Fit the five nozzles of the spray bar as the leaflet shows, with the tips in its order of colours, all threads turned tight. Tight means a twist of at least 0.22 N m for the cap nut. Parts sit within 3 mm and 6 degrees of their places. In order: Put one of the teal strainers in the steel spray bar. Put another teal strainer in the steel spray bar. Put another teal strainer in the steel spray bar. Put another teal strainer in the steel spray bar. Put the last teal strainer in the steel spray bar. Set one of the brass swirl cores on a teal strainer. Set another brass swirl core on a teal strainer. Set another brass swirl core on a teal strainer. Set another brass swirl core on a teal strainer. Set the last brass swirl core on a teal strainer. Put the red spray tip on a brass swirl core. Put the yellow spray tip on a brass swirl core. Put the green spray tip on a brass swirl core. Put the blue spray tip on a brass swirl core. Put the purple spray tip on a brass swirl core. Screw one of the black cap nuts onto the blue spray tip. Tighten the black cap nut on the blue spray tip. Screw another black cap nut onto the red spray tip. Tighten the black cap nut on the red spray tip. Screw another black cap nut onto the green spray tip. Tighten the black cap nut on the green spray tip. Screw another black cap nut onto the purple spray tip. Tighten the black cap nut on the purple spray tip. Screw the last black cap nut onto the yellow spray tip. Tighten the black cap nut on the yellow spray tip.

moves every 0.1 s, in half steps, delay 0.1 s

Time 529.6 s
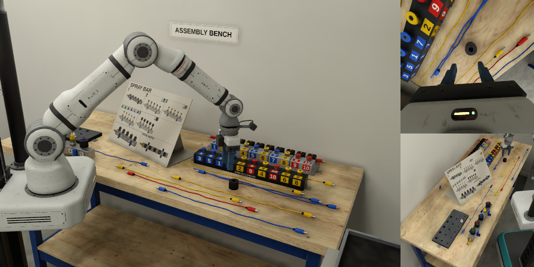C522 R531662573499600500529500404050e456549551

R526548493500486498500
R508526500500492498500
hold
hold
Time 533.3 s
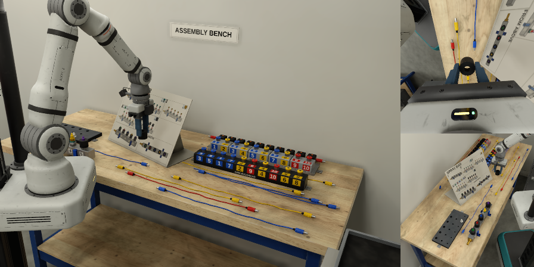C522 R444642608501600499535500594036e404520553

R369502549500416502500
R369504551500416502500
R367506551500414502500
R367508549500416502500
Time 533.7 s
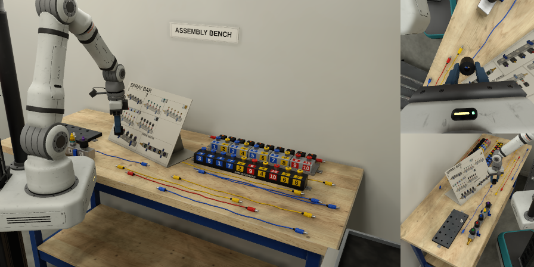C522 R418643618501600500478501597036e395519555

R369510549500416502500
R369512551500416502500
R369516553500414504500
R369518551500416504500
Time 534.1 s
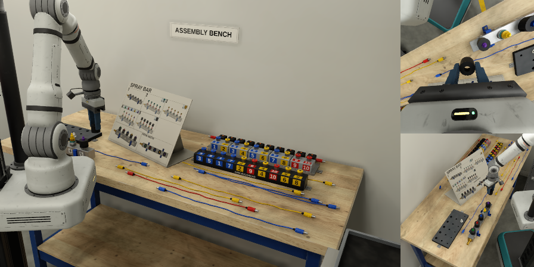C522 R392645628501600500427501569036e387520561

R381518546500420502500
R397518540502428502500
R427518529500444502500
R454518519500462502500
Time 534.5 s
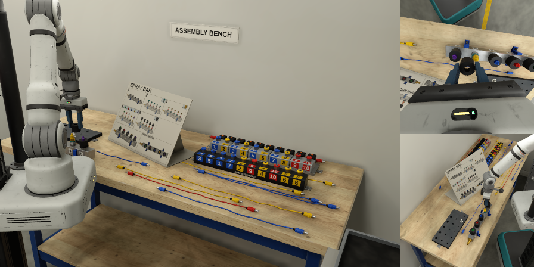C522 R369648636501600500402501522036e379524569

R480510510500480502500
hold
hold
hold
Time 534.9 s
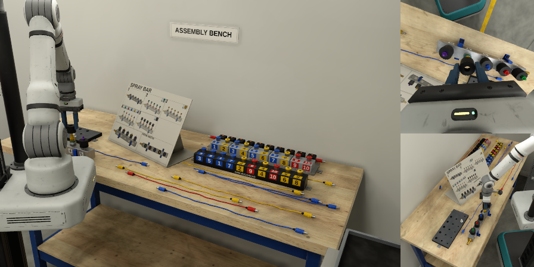C522 R365650638500600500400500509036e376525573

hold
R500510500
R500522498
R500532498
R500534500
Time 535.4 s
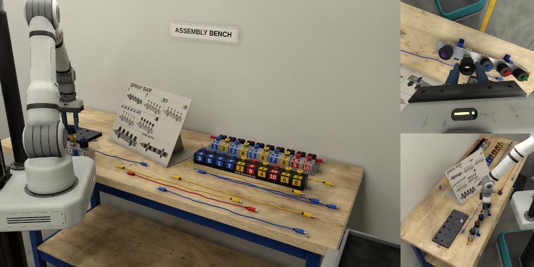C522 R365652638500600500400500510036e376526574

R500530500
R500526500
R500522500
R500518500
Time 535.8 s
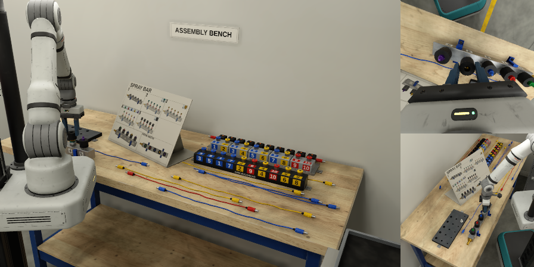C522 R365658638500600500400500510036e375529578

R500514500
R500512500
R500510500
R500508500500508500500
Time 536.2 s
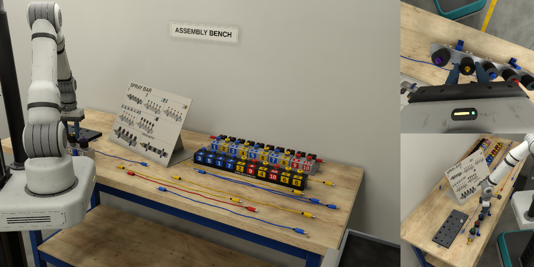C522 R365661638500600500400500510036e375530580

R500506500500550498500
R500506500500596498500
R500506500500624498500
R500506500500632498500
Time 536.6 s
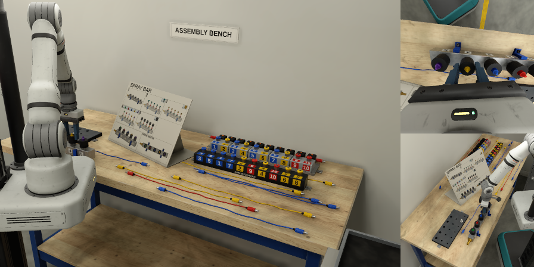C522 R365662638500600500408500540036e375530581

R502506500500632498500
R502506498500632498500
R502506498500632498500
R502506498500632498500
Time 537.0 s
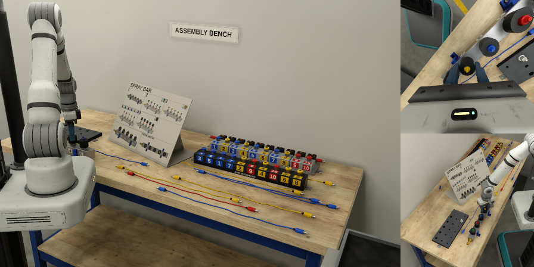C522 R365662638500600500473500596036e375530581

R502506498500632498500
R502506498500632500500
R502506498500632500500
R502504498500632500500
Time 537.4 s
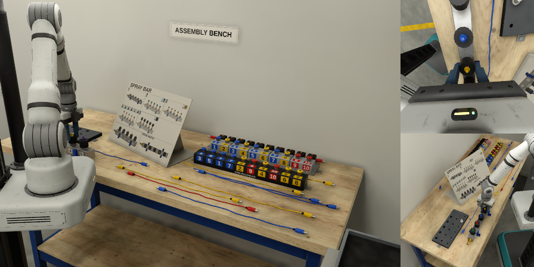C522 R365662638500600500559500581036e375530581

R502504498498632498500
R500504498498632498500
R500504498500632498500
R500504498500632498500
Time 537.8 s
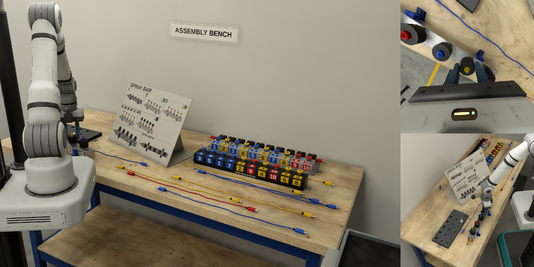C522 R365662638500600500600500505036e375530581

R500504498500632498500
R500504498500632500500
R500504498500632500500
R500504498500632498500
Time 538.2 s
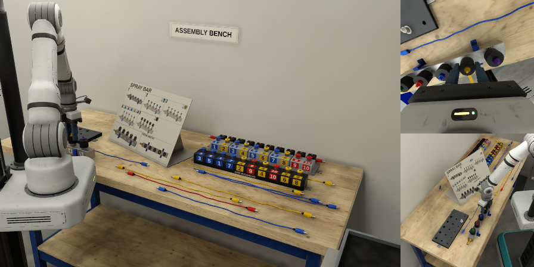C522 R365662638500600500574500433036e375530581

R500504498500632498500
R500504498500632500500
R500504498500632500500
R500504498500632500500
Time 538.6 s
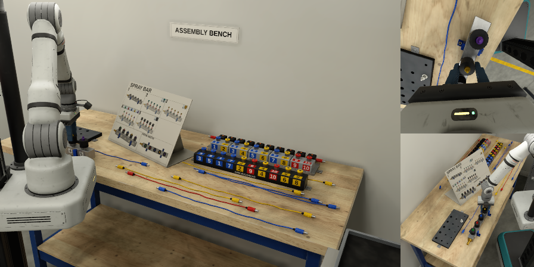C522 R366662638500600500483500402036e375530581

R500502498500632500500
R500502498500624500500
R500502498500582500500
R500502500500536500500
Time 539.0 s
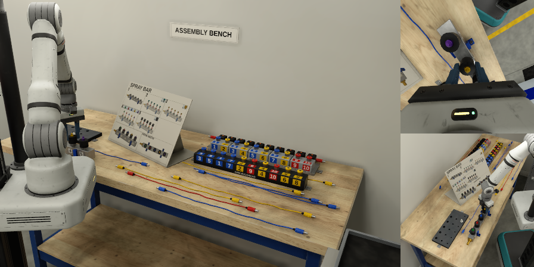C522 R365662638500600500413500451036e375530581

hold
hold
R500502498500500500510
R500500498500492500508
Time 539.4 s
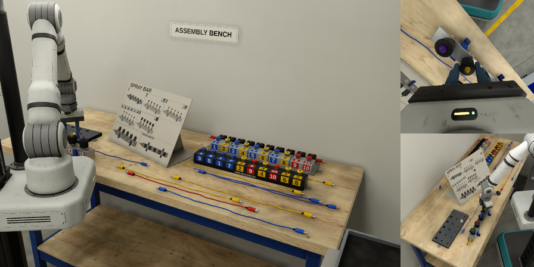C522 R365662638500600500406500465036e375530581

R500500498500452500500
R500500500500404500500
R500500502500376500500
R500500502500370500500
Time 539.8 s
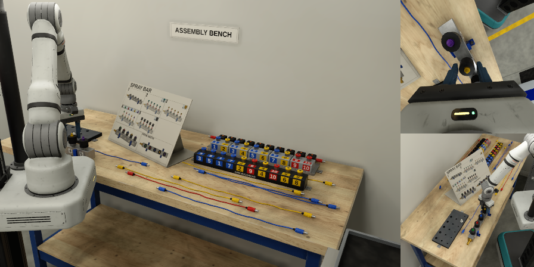C522 R365662638500600500429500429044e375530581

R500500500500370500500
R500500500500370500500
R500500500498370500500
R500498500498370500500
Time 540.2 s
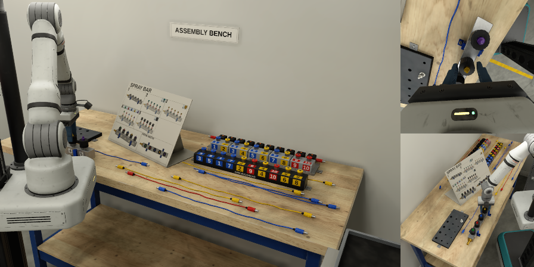C522 R365662638500600500511500401044e375530581

R500500500498370502500
R500500500500370502500
R500500500500370502500
R500498500500370500500
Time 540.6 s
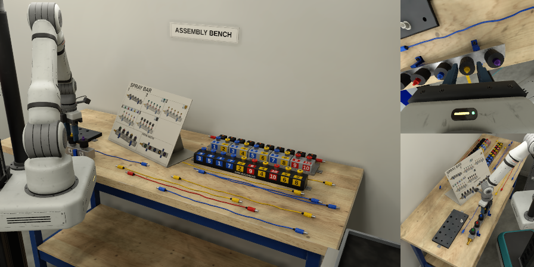C522 R365662638500600500584500446044e375530581

R500500500500370500500
R500500500500370500500
R500500500500370502500
R500500500500370500500
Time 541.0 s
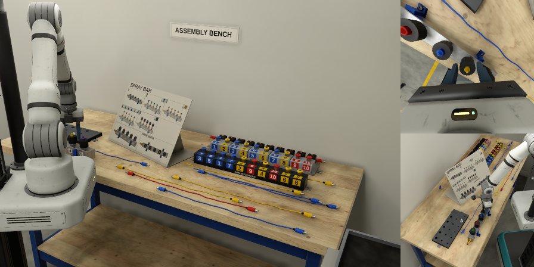C522 R365662638500600500595500532044e375530581

R502500500500370500500
R500500498498368500500
R500500498498368500500
R500500500500370500500
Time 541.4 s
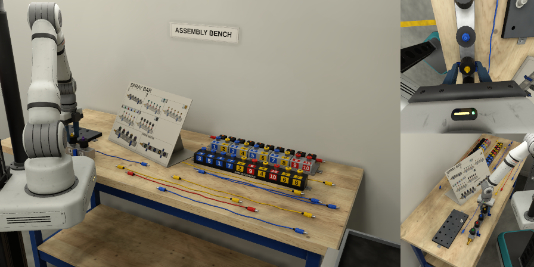C522 R365662638500600500534500594044e375530581

R500500500500370502500
R500498500500378502484
R500500500500420500500
R500500500500466500500
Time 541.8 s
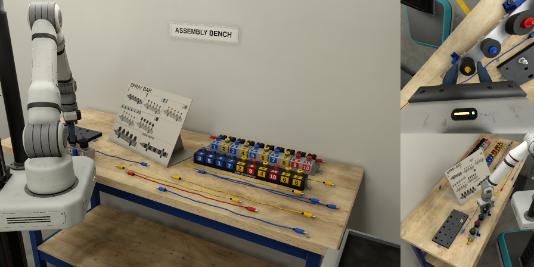C522 R365662638500600500451500587044e375530581

R500500500
hold
hold
R502498500500508500500
R502500500500550500490
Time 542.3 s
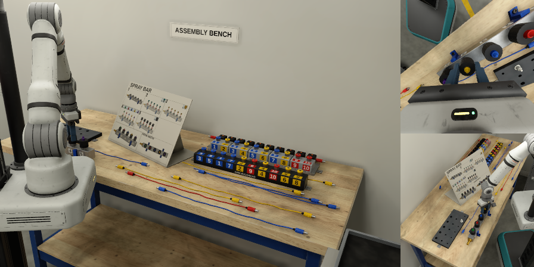C522 R365662638500600500446500584035e375530581

R502500500500596500500
R502500500500626498500
R502500498500632498500
R502500498500632498500
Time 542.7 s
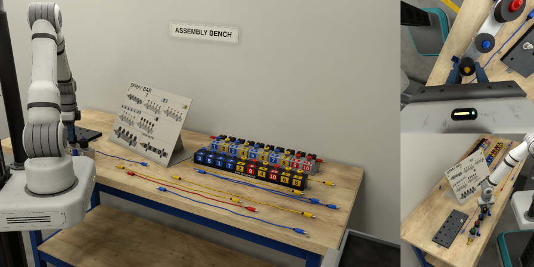C522 R365662638500600500484500599035e375530581

R502500498500632498500
R502498498500632498500
R502498496500632498500
R502498496500632498500
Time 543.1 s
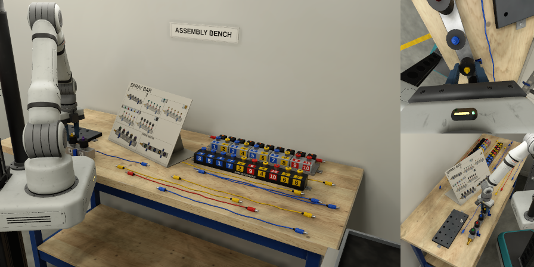C522 R365662639499600500575500566035e375530581

R502498496500632498500
R500498496500632498500
R500498496498632498500
R500498496498630498500
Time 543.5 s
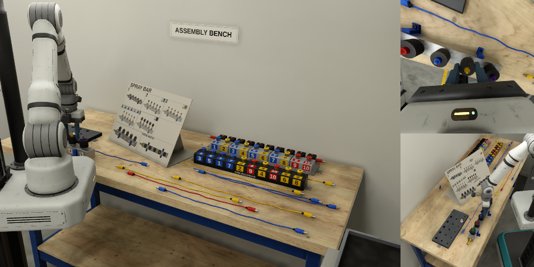C522 R365662639499600501598501482035e375530581

R500498496498630498500
R500498496498632498500
R498498496498632498500
R498498496498632498500
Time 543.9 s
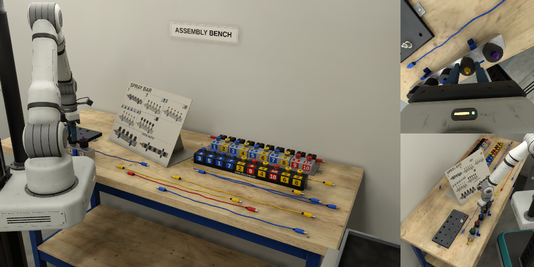C522 R366662638500600501548501412035e375530581

R498498498498632500500
R498498498498632500500
R498498498498632500500
R498498498498630500500
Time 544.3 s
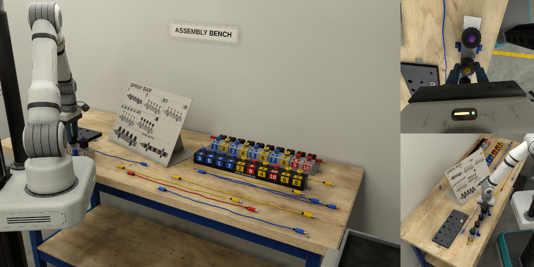C522 R366662638500600501460501408035e375530581

R498498500500622500500
R498498500500580500500
R498498500500534500500
hold
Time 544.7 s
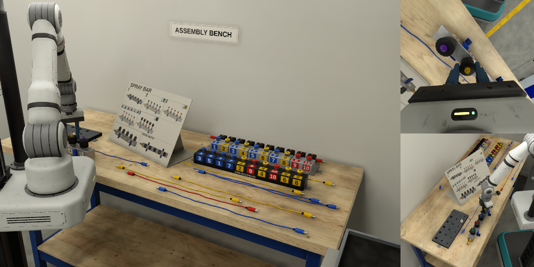C522 R365663638500600500407500462035e375530581

hold
R500498500500500500510
R500498500500500500509
hold
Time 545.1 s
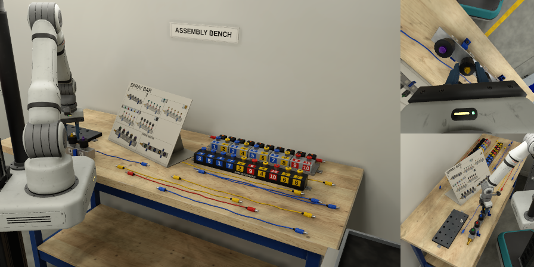C522 R365663638500600500406500465035e375530581

hold
R500500500500490500500
R500500500500450502500
R500500500500404502500
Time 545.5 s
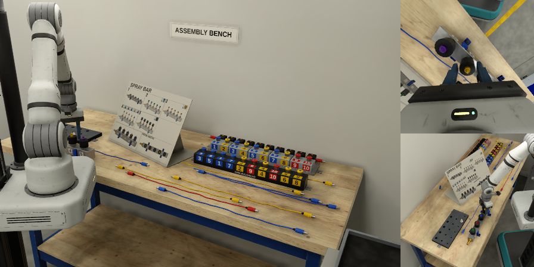C522 R365662638500600500408500461044e375530581

R500500500500376500500
R500500500500370500500
R500500498498370500500
R500500498498370500500
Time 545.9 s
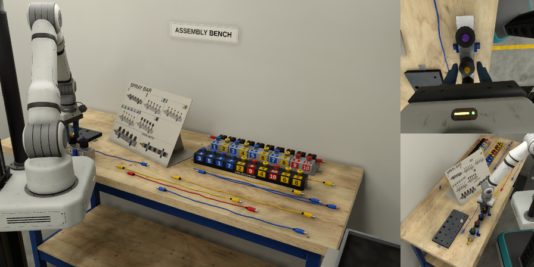C522 R365662638500600500456500410044e375530581

R500500500500370502500
R500500500500370502500
R502500500500370500500
R500500500500368500500
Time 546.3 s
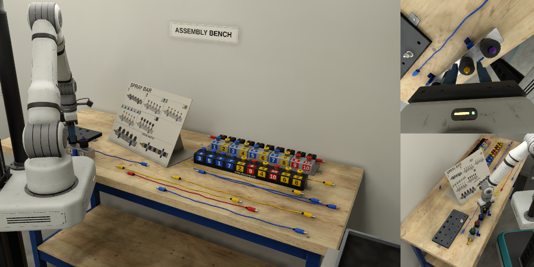C522 R365662638500600500553500415044e375530581

R498500500500368500500
R500498500498370500500
R500498500498370500500
R500500500498370502500
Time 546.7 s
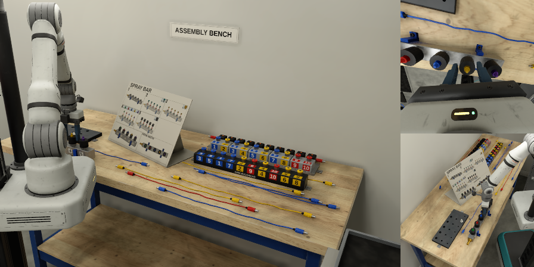C522 R365662638500600500599500488044e375530581

R500500500500370502500
R502500500500370502500
R500500500500368500500
R500500500500368500500
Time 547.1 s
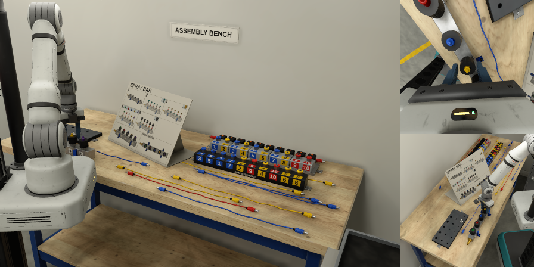C522 R365662638500600500571500570044e375530581

R500500500500370500500
R500498500500378502484
R500500500500420500500
R500500500500466500500
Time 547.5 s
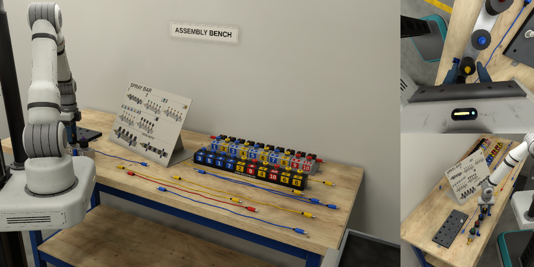C522 R365662638500600500493500600044e375530581

hold
hold
hold
R500500498500508500500
R500500498500550500500
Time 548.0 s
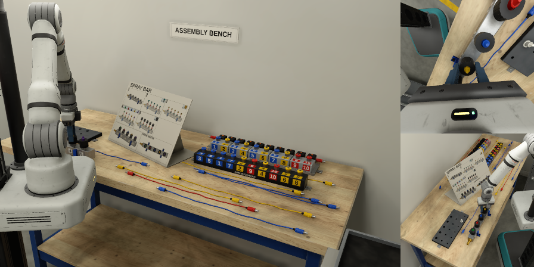C522 R365663638500600500487500599036e375530581

R500500498500596500500
R500500498500626500500
R500500498500632500490
R500500498500632500500
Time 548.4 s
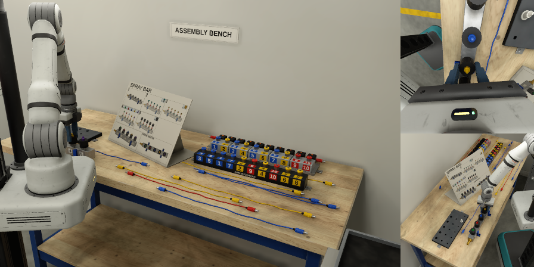C522 R365663638500600500539500592036e375530581

R500500498500632498500
R500500498500632498500
R500500498500632498500
R500500498500632498500
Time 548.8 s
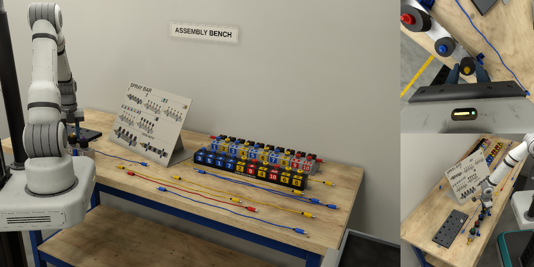C522 R365663638500600500596500527036e375531581

R500500496500632498500
R500500496500632498500
R500500496500632498500
R500500498498632498500
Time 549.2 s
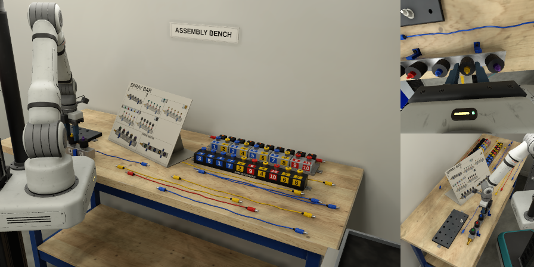C522 R365663638500600500581501442036e375530581

R500500498498632498500
R500498498498632498500
R500498498498630498500
R500498498500630500500
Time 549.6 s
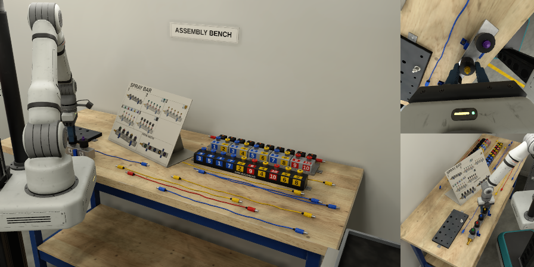C522 R365663638500600500504500400036e375530581

R500498498500630500500
R500498498500632500500
R500498498500624500500
R500498498500582500500
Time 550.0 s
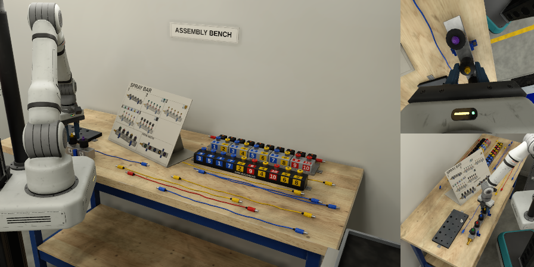C522 R365663638500600500425500434036e375530581

hold
R500498498500506500500
hold
hold
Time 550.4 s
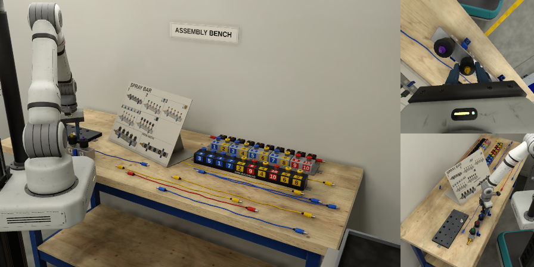C522 R365663638500600500406500465036e375530581

R500498498500500500510
R500498498500500500508
hold
hold
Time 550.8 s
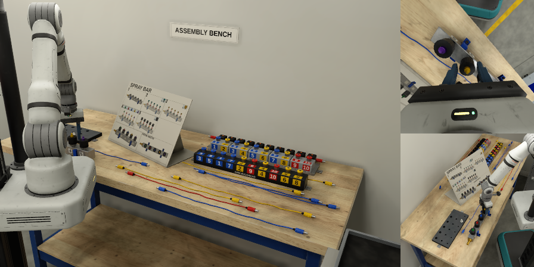C522 R365663638500600500406500466044e375530581

R500500502500472500500
R500500500500424500500
R500500500500386500500
R500500500500372500500
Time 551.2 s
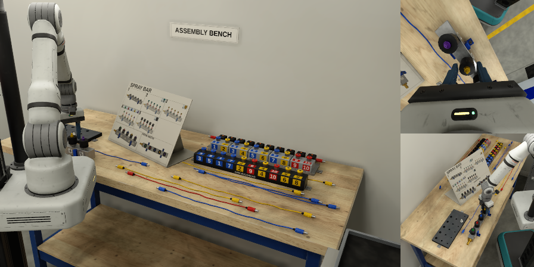C522 R365663638500600500422500438044e375530581

R500500500498370500500
R500500500498370500500
R500500500500370502500
R500498500500370502500
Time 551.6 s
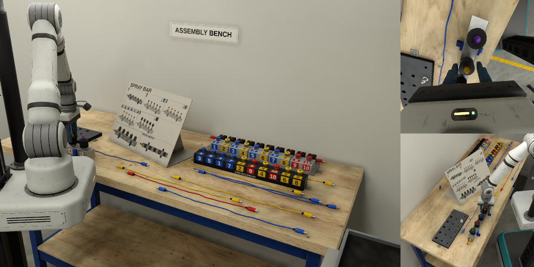C522 R365663638500600500499500400044e375531581

R500498500500368500500
R500500500500368500500
R500500500500370500500
R502500500498370500500
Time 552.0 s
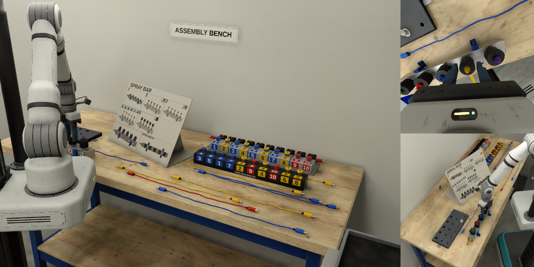C522 R365663638500600500578500438044e375530581

R500500500498370500500
R500500500498370502500
R500500500500370502500
R500498500500370502500
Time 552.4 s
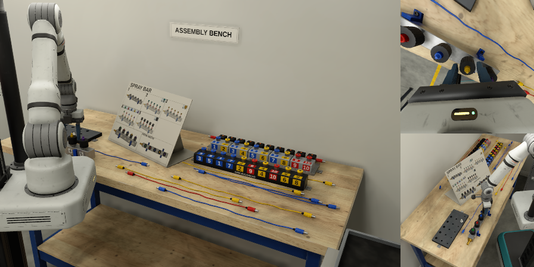C522 R365663638500600500598500522044e375531581

R500500500500368500500
R500500500500368500500
R500500500500370500500
R500498500500370502500
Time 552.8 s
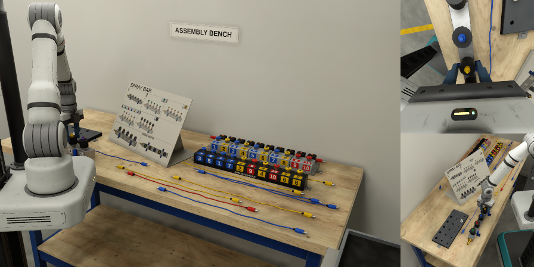C522 R365663638500600500543500590044e375531581

R500498500500396500484
R500500500500444500500
hold
hold
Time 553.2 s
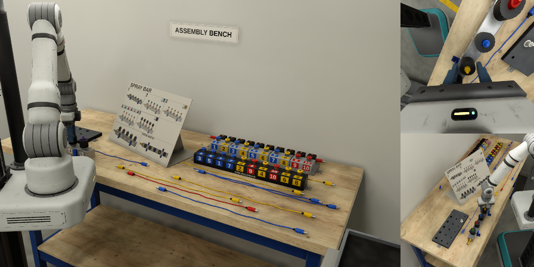C522 R365663638500600500487500599039e375530581

hold
hold
R502500498500526500500
R502500498500574500490
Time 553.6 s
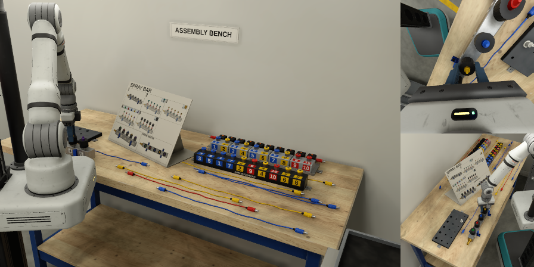C522 R365663638500600500487500599035e375530581

R502500498500612500500
R502500498500628500500
R502500498500630498500
R502500498500632498500
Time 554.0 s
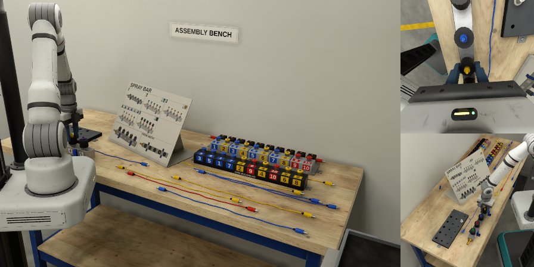C522 R365663638500600500557500582035e375531581

R502500498500632498500
R502498496500632498500
R500498496500630498500
R500498496500630498500
